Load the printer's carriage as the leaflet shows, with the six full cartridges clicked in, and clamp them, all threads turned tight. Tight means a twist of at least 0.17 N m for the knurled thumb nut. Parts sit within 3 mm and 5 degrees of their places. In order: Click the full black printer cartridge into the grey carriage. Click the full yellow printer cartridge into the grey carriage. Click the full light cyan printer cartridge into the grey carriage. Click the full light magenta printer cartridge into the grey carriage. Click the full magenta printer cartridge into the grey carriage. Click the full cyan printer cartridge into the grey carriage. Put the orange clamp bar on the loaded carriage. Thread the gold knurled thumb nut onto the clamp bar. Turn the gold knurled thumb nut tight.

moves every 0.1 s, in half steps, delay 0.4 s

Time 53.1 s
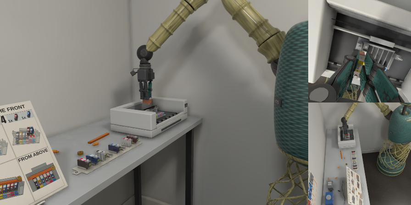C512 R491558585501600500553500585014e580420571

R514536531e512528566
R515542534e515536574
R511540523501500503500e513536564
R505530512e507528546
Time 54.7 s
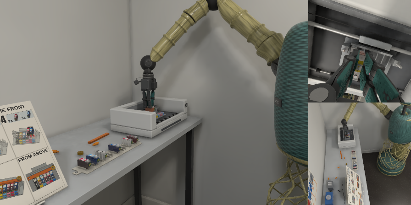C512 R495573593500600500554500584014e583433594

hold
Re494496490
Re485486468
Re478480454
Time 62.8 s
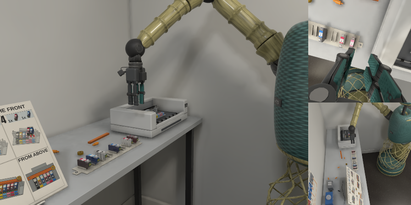C512 R483553522499600500553500585032e571425566

R569504418e506488478
R570504416e504490478
R567506417e506484461
R566506421e508480448
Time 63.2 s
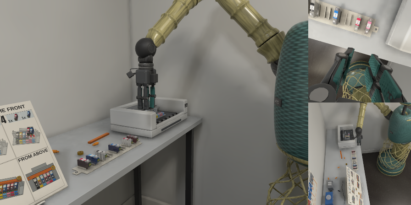C512 R496554503499600500553500585035e573419555

R560504427
R547502445e498496477
R531504464e491508505
R513502482e489510513
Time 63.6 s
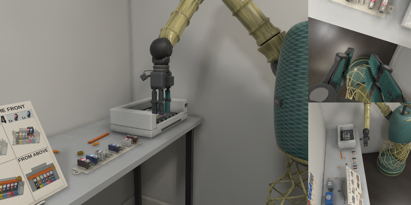C512 R511555485499600500553500585035e574415546

R503500495
hold
hold
R500500500 B500500501
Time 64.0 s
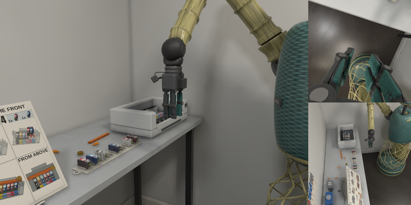C512 R518556477499600500553500585035e574415544

B500500506
B500500516
B501500528
R499500497 B501500540
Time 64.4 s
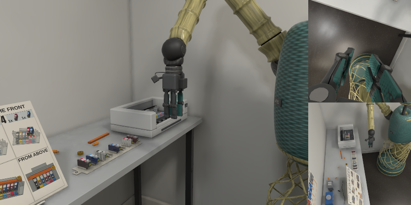C512 R518556476499600500553501585035e573415544

B501500550
R500500496 B501500559
B501500566
B502500572
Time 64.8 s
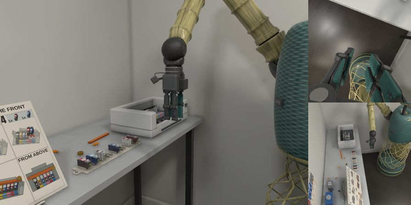C512 R518556465499600499546501589035e567415537

B502500576
B501500578
B501500578
B502500577
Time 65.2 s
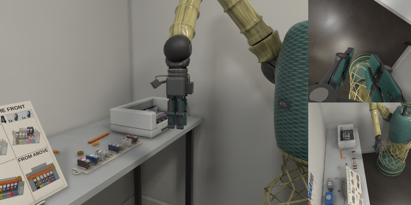C512 R520556436500600499529501596035e554415517

B502500573
B502500567
B501500560
B501500551
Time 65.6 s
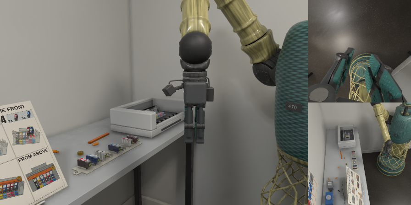C512 R530555404500600499505501600035e544415490

B501500541
B501500530
R499500503 B501500519
hold
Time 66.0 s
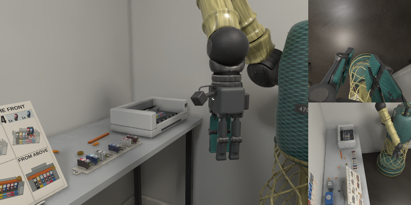C512 R542556380500600500487500599035e541415468

R499498503 B505500501
B514500498
B524500498
B532500499
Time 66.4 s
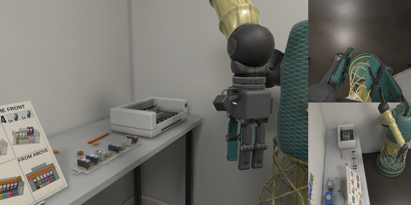C512 R547556373500600500481500598035e541415460

B540500499
R500500500 B548500498
B555500498
B561500498
